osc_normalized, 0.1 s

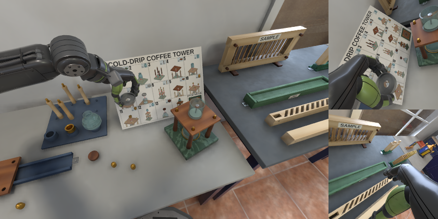R 521 -523 1091, -1 0 -100, 76 -64 0, 96, tips 15 -12 123, 21 106 124, 4 106 125, -13 107 122, -28 104 102. L 467 135 941, 0 0 -100, -85 53 0, 48, tips 16 -15 124, 24 -78 125, 6 -78 125, -10 -42 57, -22 -41 52. Base. Camera 101 1 1301, 66 2 -75, 2 -100 0

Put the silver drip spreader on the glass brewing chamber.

[0.000, 0.000, 0.000, 0.000, 0.000, 0.000, -1.00, 0.000, 0.000, 0.000, 0.000, 0.000, 0.000, 0.000, 0.000, 0.000, 0.000, 0.000, 0.000, 0.000, 0.000, 0.000, -0.004, -0.143, 0.024, 0.006, -0.006, -0.045, 0.31, 0.000, 0.006, 0.002, 0.000, 0.000, 0.000, 0.000, 0.000, 0.000, 0.000, 0.000, 0.000, 0.000, 0.000, 0.000, 0.000, 0.000, 0.000]
